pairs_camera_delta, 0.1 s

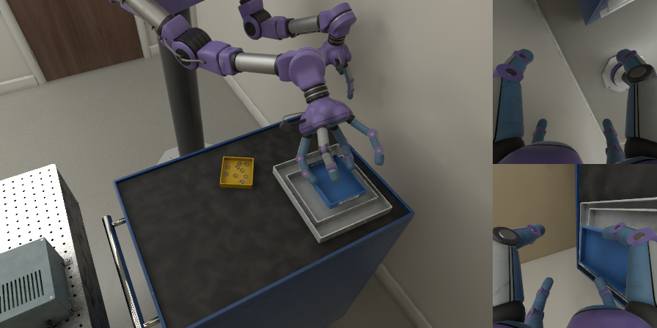R 238 12 879, 33 94 -2, 46 -14 88, 147, tips 0 -86 179, 81 0 178, -2 80 178, -86 0 179. L 317 -322 1414, -1 65 76, -68 55 -48, 195, tips 0 110 179, 110 0 179, 0 -110 179, -110 0 179. Camera 1756, 2 -65 -76

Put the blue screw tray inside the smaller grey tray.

R: position x=+0 y=+7 z=+6 rotation rx=+0.5 ry=+0.0 rz=+0.0 grip=-15 thumb thumb_x=+0 thumb_y=+0 thumb_z=+0 index index_x=-9 index_y=+6 index_z=+0 middle middle_x=+7 middle_y=-10 middle_z=+0 ring ring_x=+0 ring_y=+0 ring_z=+0 | L: position x=+0 y=+0 z=+0
